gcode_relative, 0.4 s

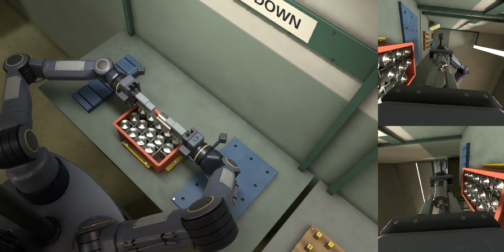R 438 -70 199, 0 100 0, 0 0 -100, 35. L 437 13 198, 0 -100 0, 0 0 100, 21. Base. Camera 79 -458 1138, 37 32 -87, 69 -72 3

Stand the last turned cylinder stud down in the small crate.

T1 G91 G1 X0.0 Y0.0 Z0.0 A0.0 B0.0 C0.0 S0.0
T2 G91 G1 X0.3 Y-17.4 Z0.3
